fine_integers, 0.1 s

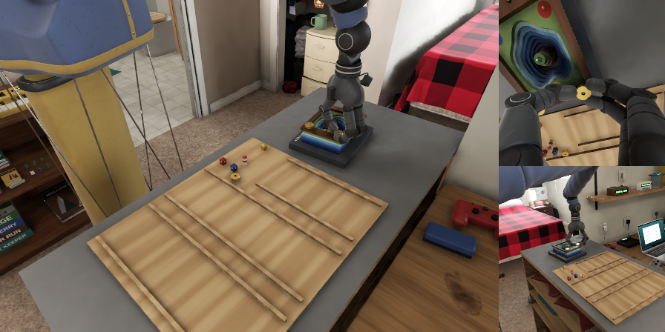R 845 40 939, 1 1 -100, 78 -63 0, 12, tips 0 -19 158, 15 15 160, -15 16 160. Camera 953 -728 1438, -35 69 -63, 91 42 -4
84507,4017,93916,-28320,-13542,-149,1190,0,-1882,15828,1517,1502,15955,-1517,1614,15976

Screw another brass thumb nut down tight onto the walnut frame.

84571,4061,93863,-30578,-6813,-66,0,0,-1182,15520,1517,910,15657,-1517,917,15681
